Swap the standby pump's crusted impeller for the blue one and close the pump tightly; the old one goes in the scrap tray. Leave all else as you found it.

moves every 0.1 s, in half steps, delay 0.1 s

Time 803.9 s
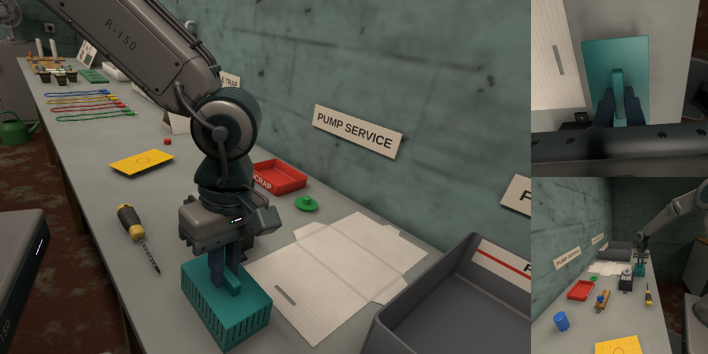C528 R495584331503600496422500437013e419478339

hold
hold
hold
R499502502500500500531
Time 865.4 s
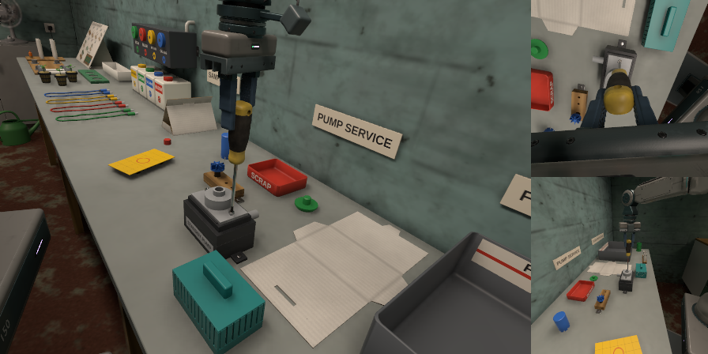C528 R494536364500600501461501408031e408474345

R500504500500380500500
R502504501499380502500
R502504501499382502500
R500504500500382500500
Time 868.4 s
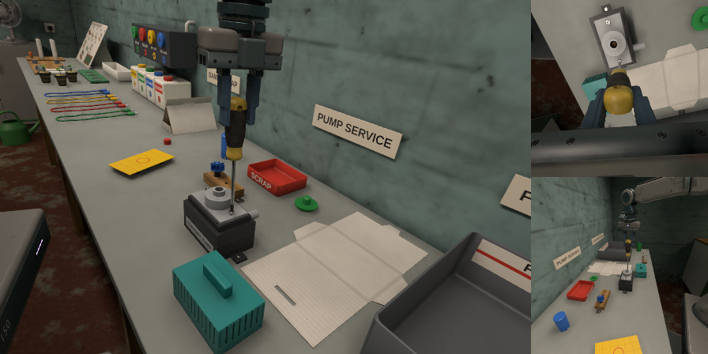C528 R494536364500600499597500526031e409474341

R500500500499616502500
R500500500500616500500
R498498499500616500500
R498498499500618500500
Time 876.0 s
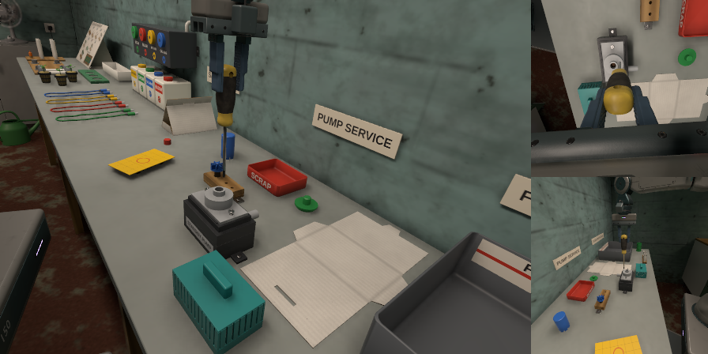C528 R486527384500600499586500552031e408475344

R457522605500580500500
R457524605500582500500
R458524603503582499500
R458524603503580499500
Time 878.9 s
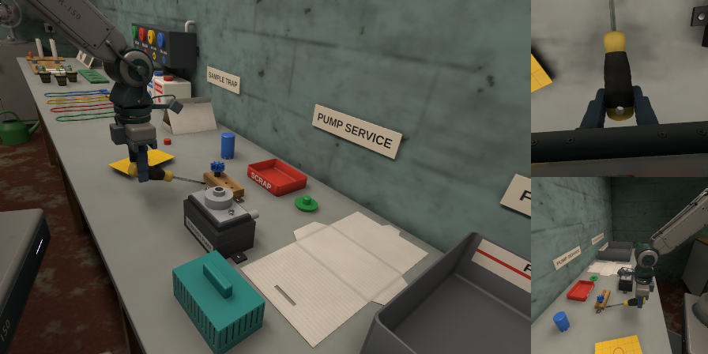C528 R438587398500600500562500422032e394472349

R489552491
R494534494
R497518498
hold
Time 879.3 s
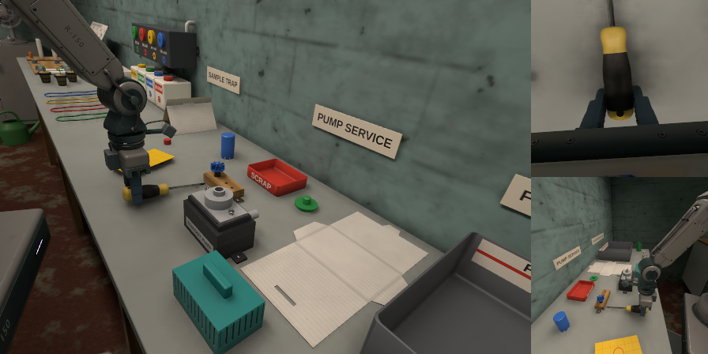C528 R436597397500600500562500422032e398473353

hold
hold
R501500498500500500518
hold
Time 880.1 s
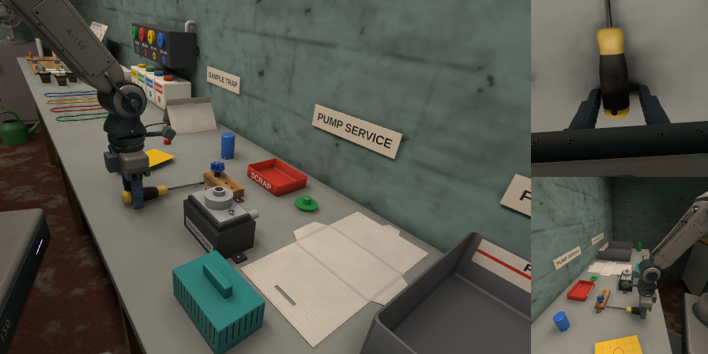C528 R436596397500600500562500422049e397473352

R512426495500490500497
R529424489500474500500
R551438484500456500500
R569454478500440500495
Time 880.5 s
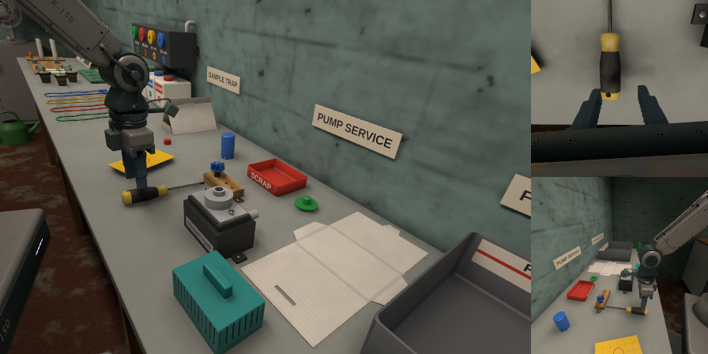C528 R442581395500600500575500434046e392471345

R583464472500426500489
R593468468500416500500
R599468465500410500494
R602470464500408500500
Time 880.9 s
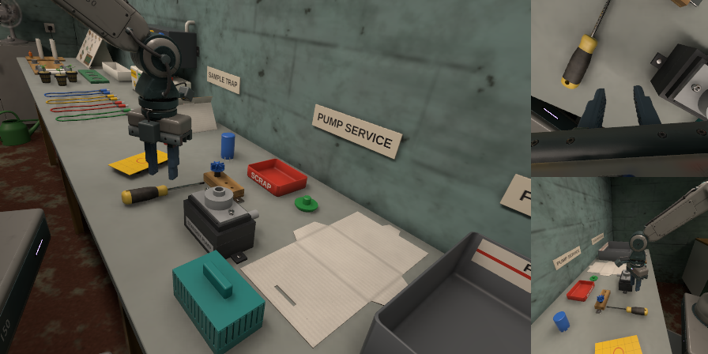C528 R461574388500600500599500488029e398472345

R596474466500410500495
R587478470498418499500
R563484479499440497500
R529492489501472498500
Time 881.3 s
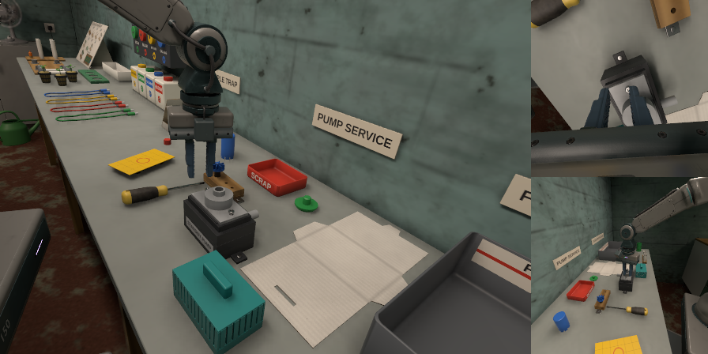C528 R479569382500600500590500543024e407474346

hold
hold
hold
R499518502
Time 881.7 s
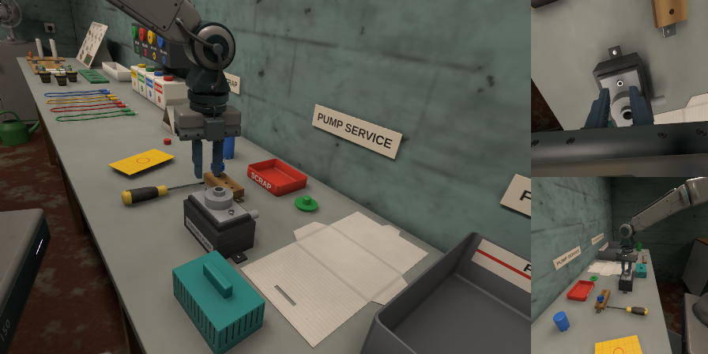C528 R480569381500600500589500546024e408474346

R499536502
R502540501
R500532500
R500520500
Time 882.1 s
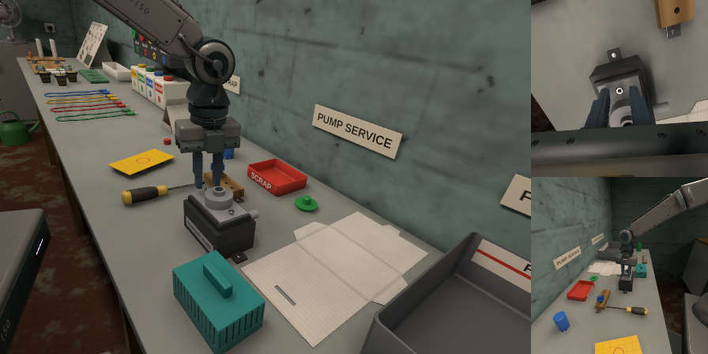C528 R480576382500600500589500546024e410476348

R500510500
hold
hold
R500500500500500500476
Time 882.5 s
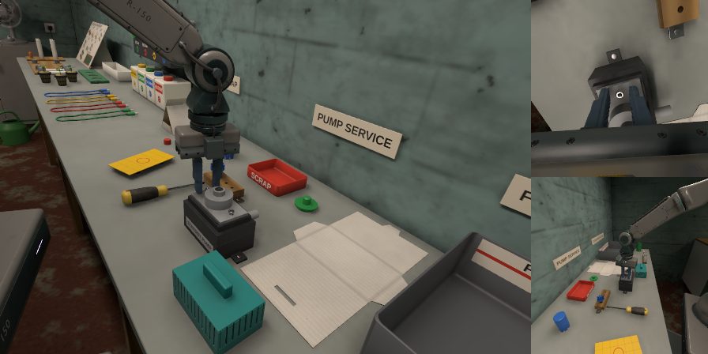C528 R480577382500600500589500545024e411476348

hold
hold
hold
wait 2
R500500500500458500500
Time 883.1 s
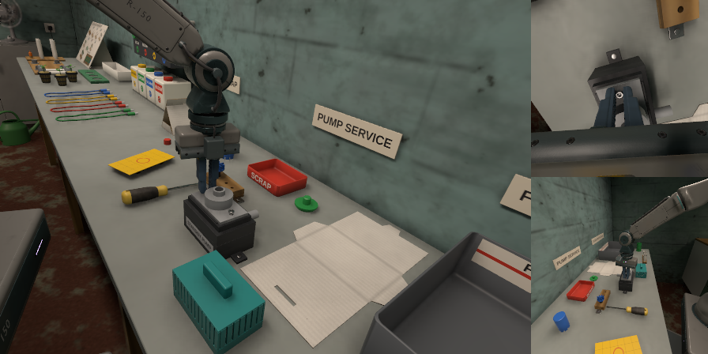C528 R480577382500600500589500546009e411476348

R500498500500422500500
R501496498500438500500
R500494500
R500492500
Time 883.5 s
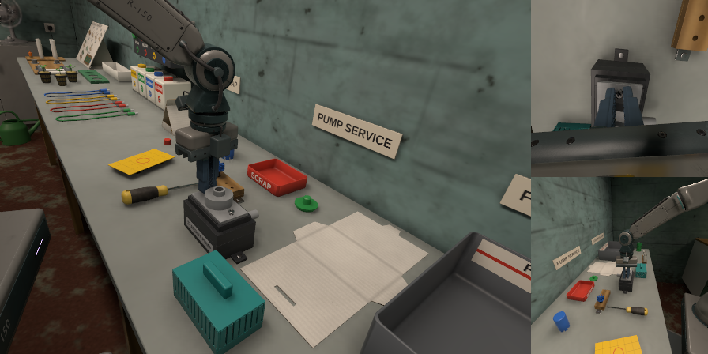C528 R480577382500600500565500576009e411476346

R500492500
R500494500
hold
hold
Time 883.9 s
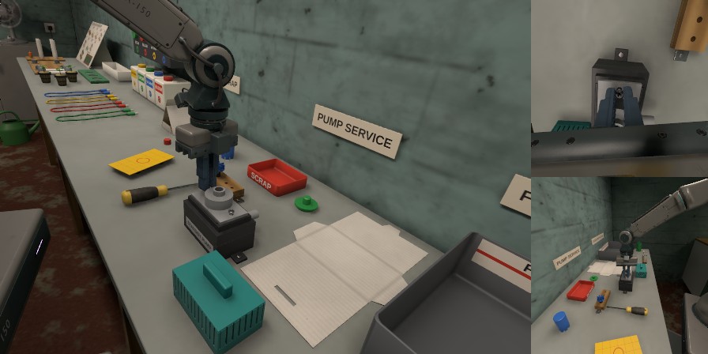C528 R480576382500600500566500576009e411476346

hold
R500472500
R500450507
R504456528
R509482552
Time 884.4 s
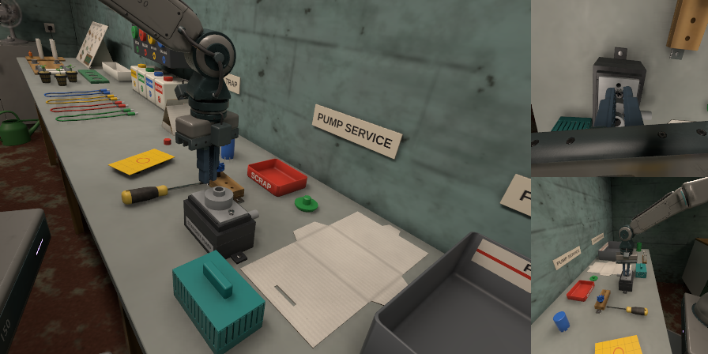C528 R480569383500600500566500575009e409475346

R515508578
R515526594
R517538602e546534559
R518542601
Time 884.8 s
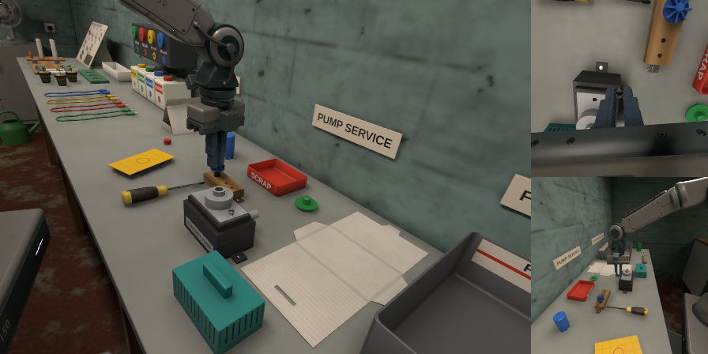C528 R483571400500600500566500575009e418480355

R514542591
R512546574
R507548543
R503548515
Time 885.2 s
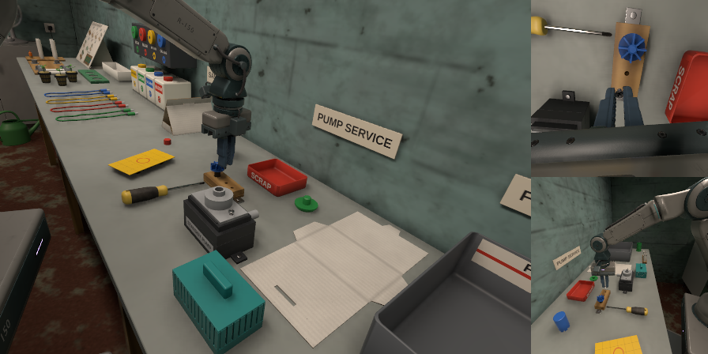C528 R486581418500600500566500576009e425488366

R499530502
hold
hold
hold
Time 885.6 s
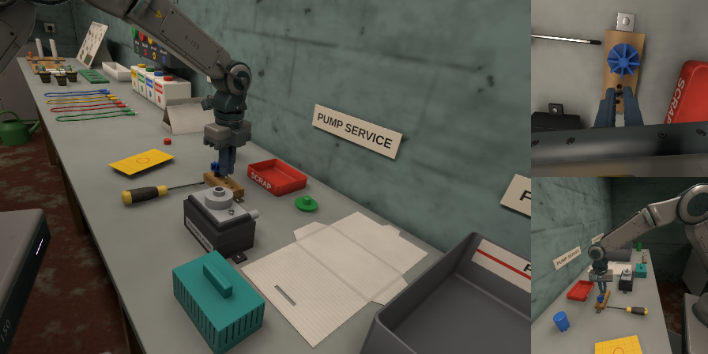C528 R486586419500600500566500575009e426489366

hold
R501508498
R501516498
R501520498
R501520498
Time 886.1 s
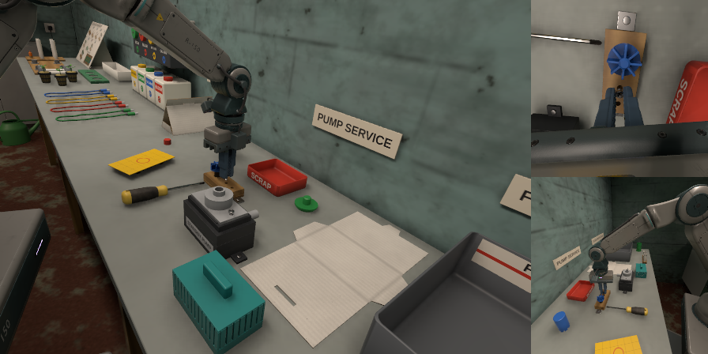C528 R486589419500600500566500575009e427490367

R500520500
R500520500
R500512500
hold
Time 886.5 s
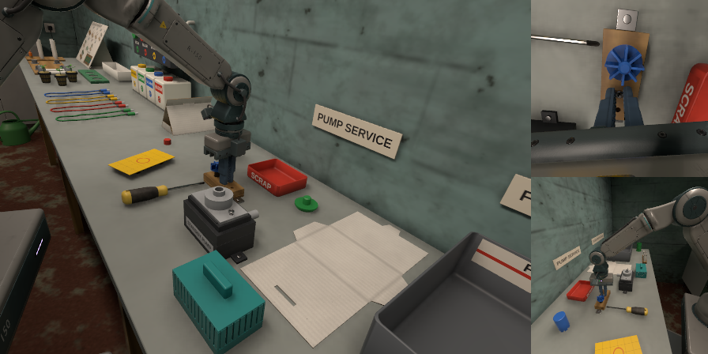C528 R486593419500600500566500575009e428491368

hold
R500502500
hold
hold
R500504500500500500515
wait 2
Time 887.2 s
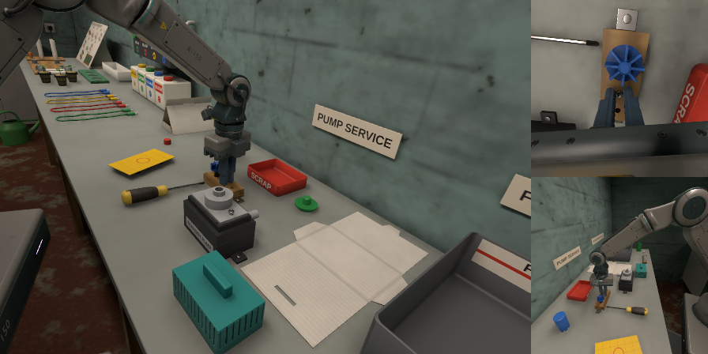C528 R486593419500600500566500575024e428491368

hold
R500486493
R503454483500502500500
R505432464500508500500
R507432440500512500500
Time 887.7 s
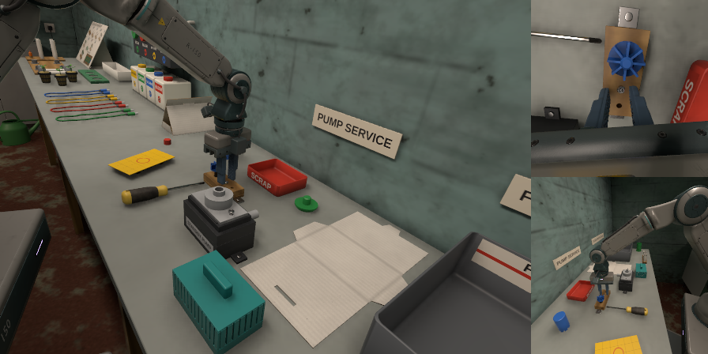C528 R486587416500600500566500575024e426487364

R512440419500516500500
R514442409500518500500
R513448399499520502500
R515454395499522502500
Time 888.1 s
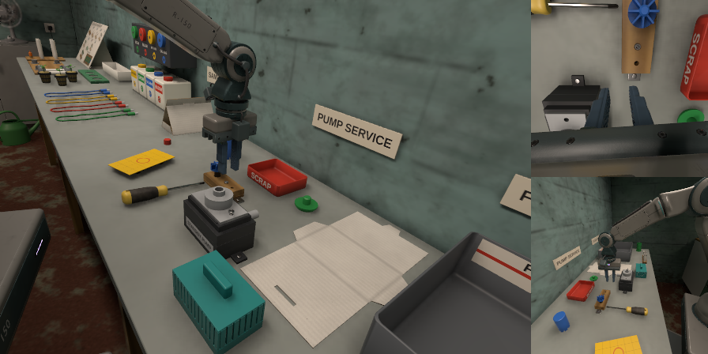C528 R489574399500600500575500566024e419481354

R515466391500522500500
R516478389500522500500
R514492392500522500500
R513506406500520500500
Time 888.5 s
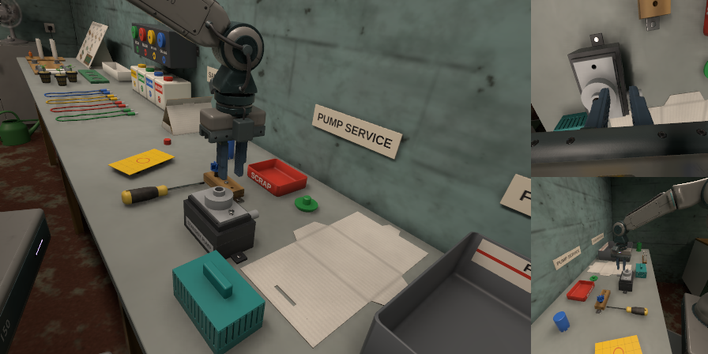C528 R492567375500600500585500553024e415477345

R509512433499514502500
R505508468
hold
R499500502498500499500
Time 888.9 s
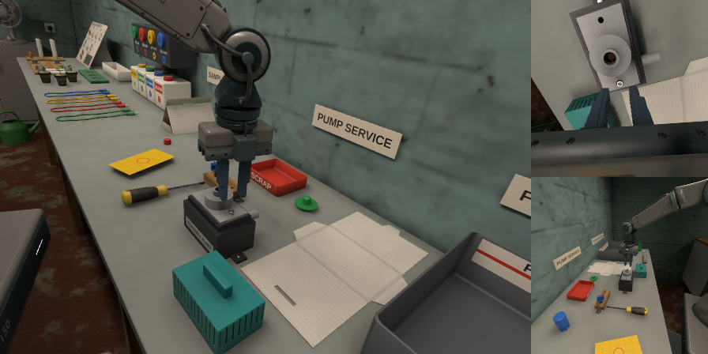C528 R494569364499600500589500546024e415477343

hold
hold
R500516500
R500534500
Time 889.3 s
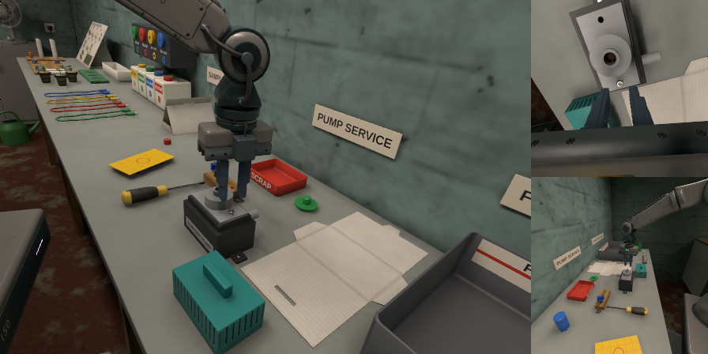C528 R494569364500600500589500546024e416477343

R500540500
R502532501
R500520500
R500510500
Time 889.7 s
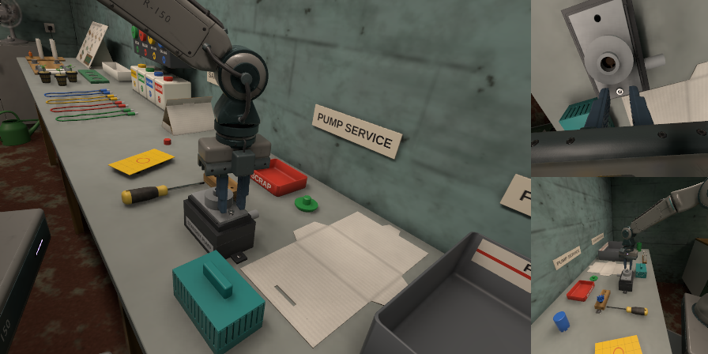C528 R494577364500600500589500546024e418478344

hold
hold
R500500500501500498476
hold
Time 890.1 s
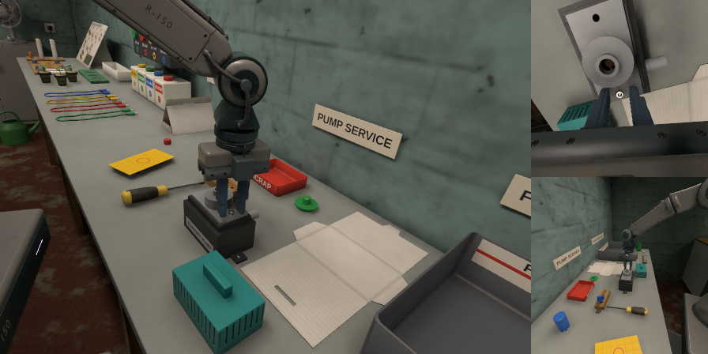C528 R494577364500600500589500546022e418478344

R500500500500500500500
hold
hold
hold
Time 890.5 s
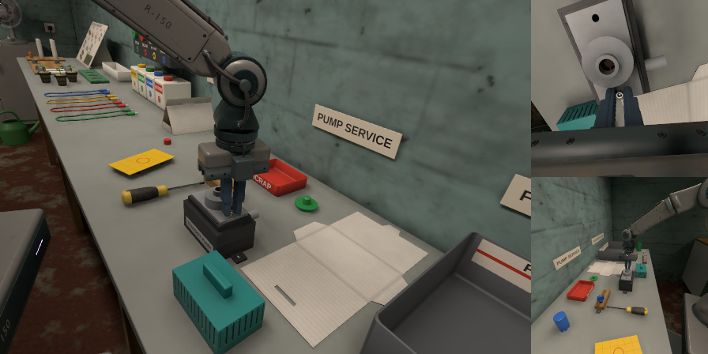C528 R494577364500600500589500546009e418478344

R500498500500458500500e499500502
R500498500500422500500
R500496500500438500500
R501494498
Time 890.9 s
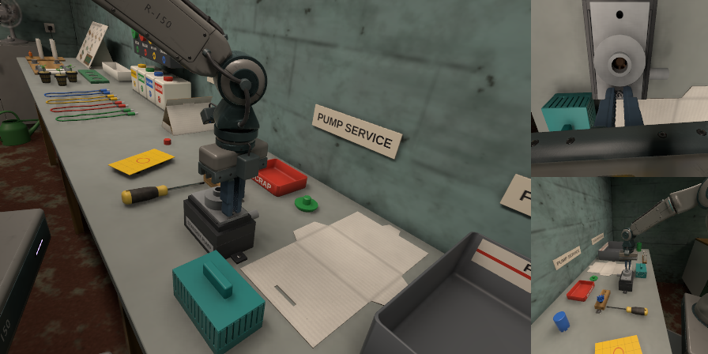C528 R494577364500600500566500575009e418478343

R500492500
R500492500
hold
R500498500
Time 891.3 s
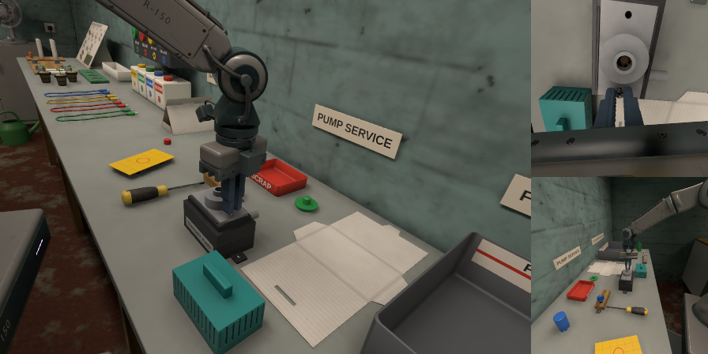C528 R494576364500600500565500576009e418478343

hold
hold
R499470502
R498444508
R496444530
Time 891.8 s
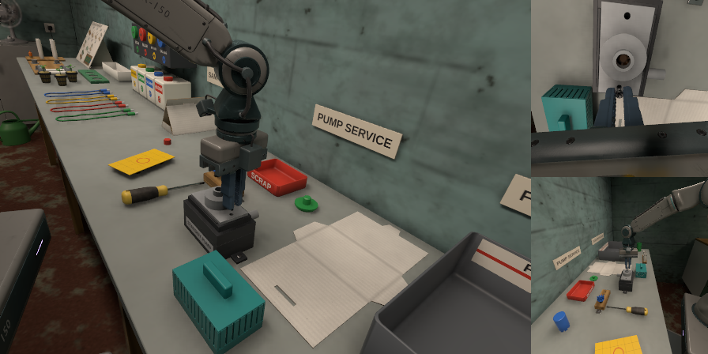C528 R494570365500600500565500576009e416477343

R496464558
R497490581
R494512594
R493528600
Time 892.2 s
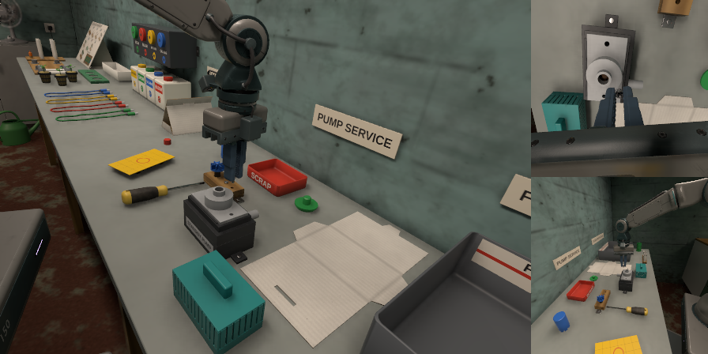C528 R493566380500600500565500576009e417478347

R493536603
R492540604
R493542603
R492544593
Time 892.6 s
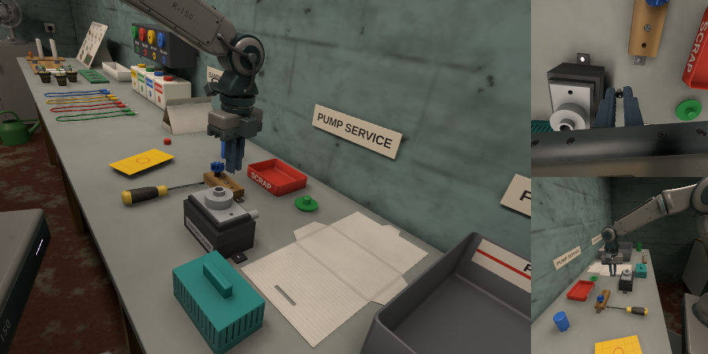C528 R491575402500600499566500576009e423483357

R494546578
R496548546
R497548517
R499530502
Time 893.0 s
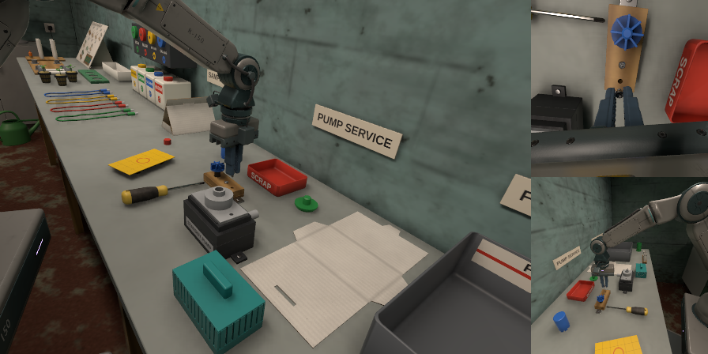C528 R490585413500600500566500576009e428489364

hold
R501500498
hold
hold
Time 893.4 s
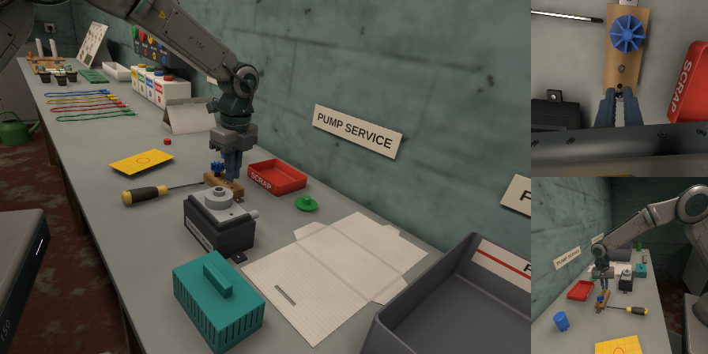C528 R490586413500600500566500576009e428489364

hold
R500508500
R502516501
R502520501
R500520500
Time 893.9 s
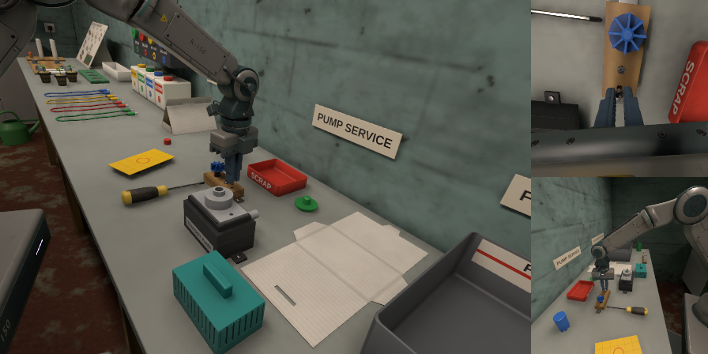C528 R490589413500600500566500576009e429490365

R498520499
R500518500
R501512498
hold
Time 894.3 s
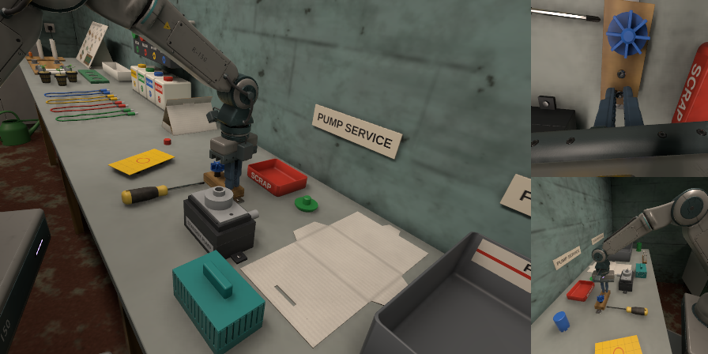C528 R490593413500600500565500576009e430491365

hold
hold
R500502500
hold
hold
R500502500500500500515
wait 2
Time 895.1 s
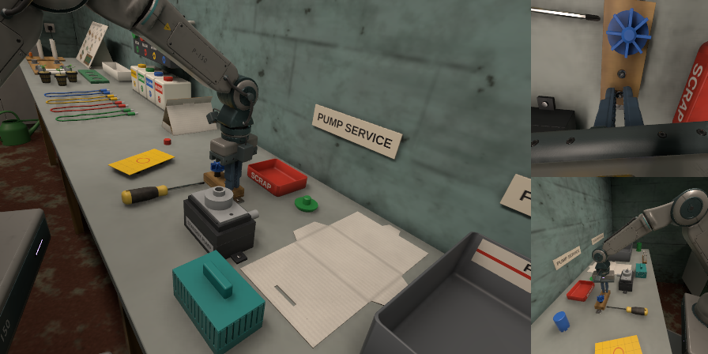C528 R490593413500600500566500576024e430491365

hold
R499486497
R498458492
R498436483500502500506
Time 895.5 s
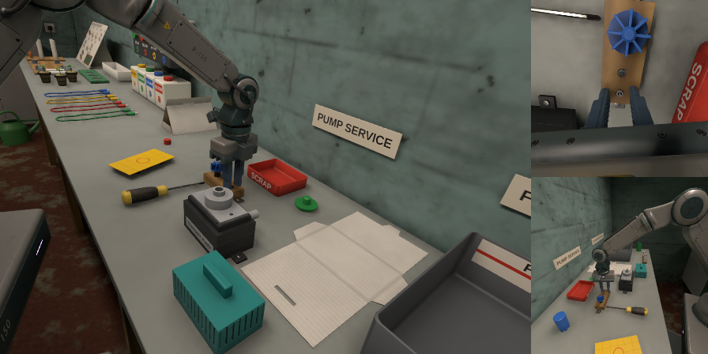C528 R490589412500600500566500576024e429489364

R497434473500504500500
R497440461500506500512e467472476
R496442447500508500500
R494448431500508500513
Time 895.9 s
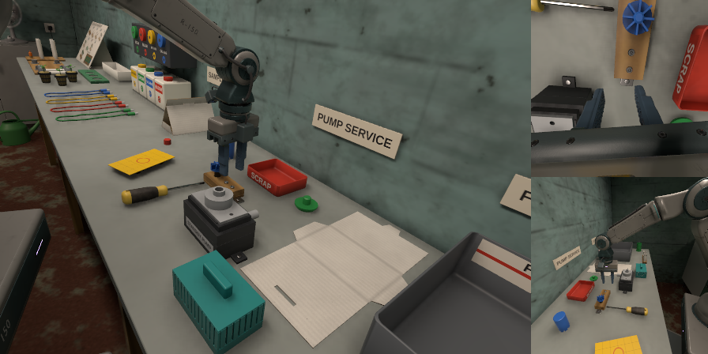C528 R490576405501600500569500573038e422483358

R494458415499510502500
R492466407499512502512
R492474403500514500500
R493482405500514500510
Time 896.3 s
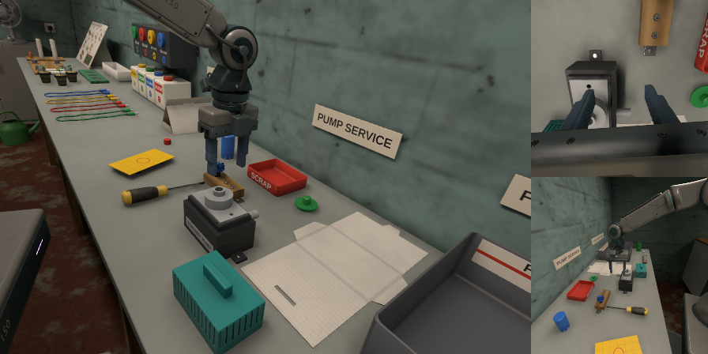C528 R488568385500600500575500567063e414477349

R494488415500512500500
R497494442500508500500
R498496471
hold
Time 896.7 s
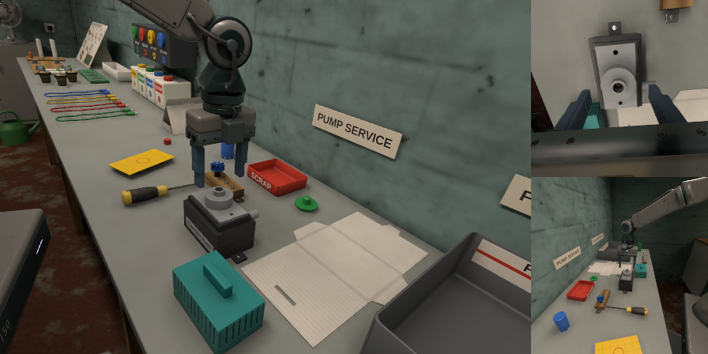C528 R487566372500600501579499562073e410475344

hold
R498522503
R498544503
R498552503499500502500
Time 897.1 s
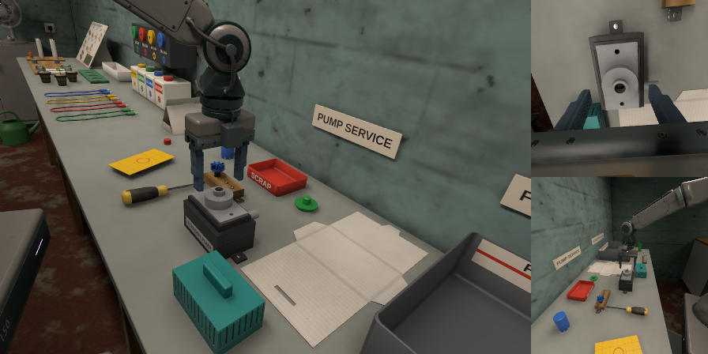C528 R487571373500600500579500562073e412476344

R499544502
R500526500
R500510500
R500502500
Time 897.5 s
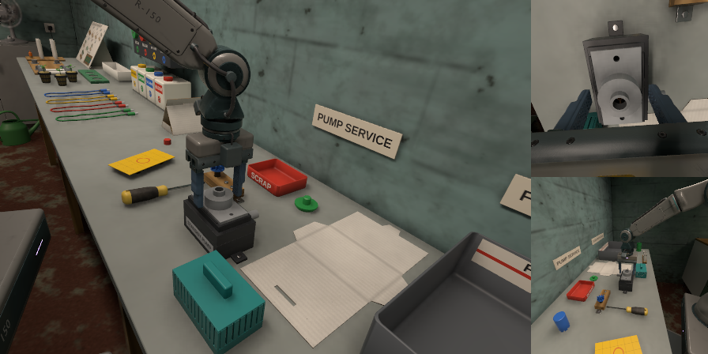C528 R487577373500600500579500562073e414477346

R500500500500500500460
R500500500500500500460
R500500500500500500460
R500500500500500500490
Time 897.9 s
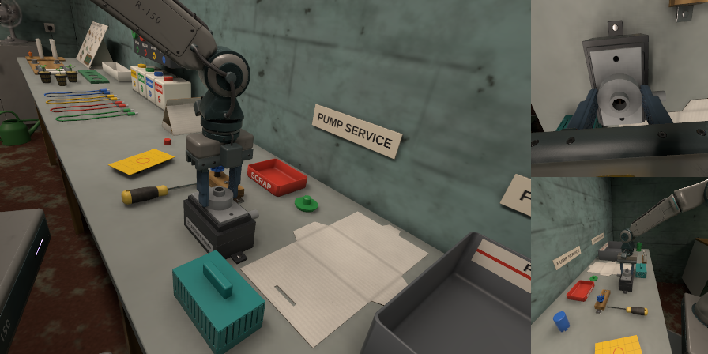C528 R487577373500600500579500562053e415477346

R500500500500500500490
R500500500500500500490
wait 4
R500470500
R499442497
R490440489
R479458481
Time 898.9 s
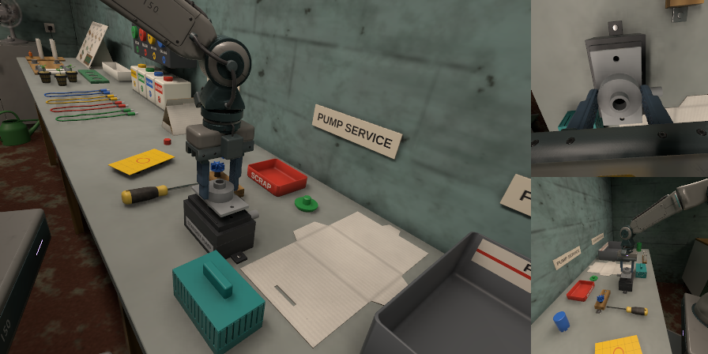C528 R487569373500600500579500562053e410475344

R459484462
R443508446
R438530443
R444544449
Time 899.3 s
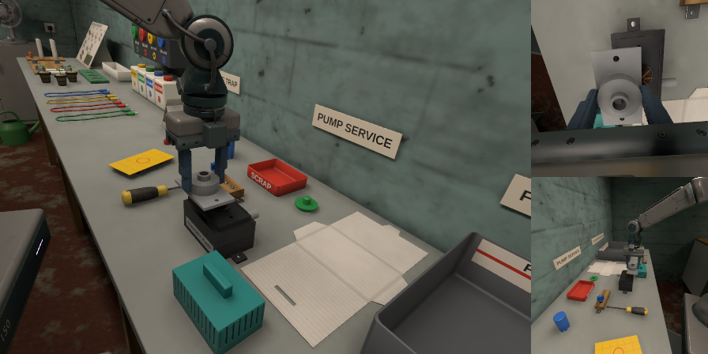C528 R477568364500600500579500562053e400472339

R460554465
R477564480
R487580486500498500500
R489590487
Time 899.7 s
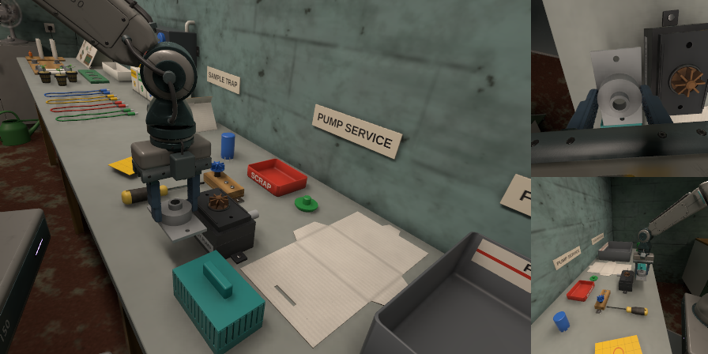C528 R470580357500600500578500562053e401472339

R491580492
R497560498
R500532500
hold
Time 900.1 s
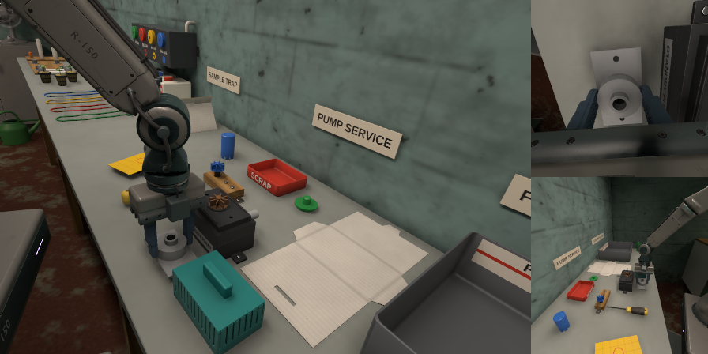C528 R469596356500600500578500562053e409474341

R500502500
hold
R500502500500500500517
hold
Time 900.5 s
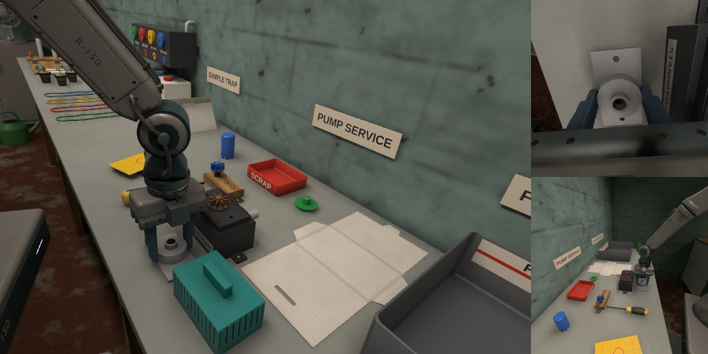C528 R468596356500600500578500562070e409474341

hold
hold
R500494500
R500468500
R502438501
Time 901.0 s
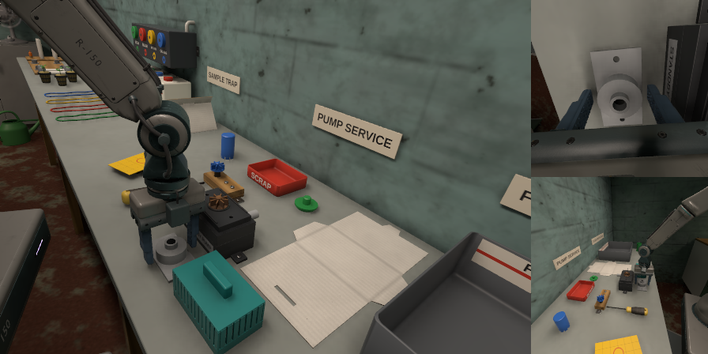C528 R468595356499600500578500562070e407474340

R502416501
R504408505500498500497
R516420516500490500500
R533442531500480500493
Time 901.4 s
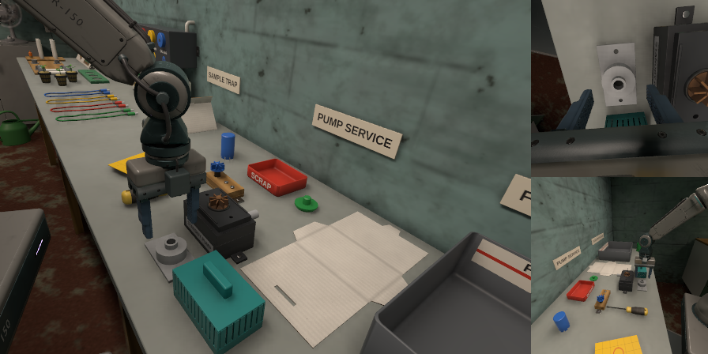C528 R469577357500600500577500563067e398471338

R555466548499468502500
R566480562500460500495
R568490563500460500500
R557494554500466500500
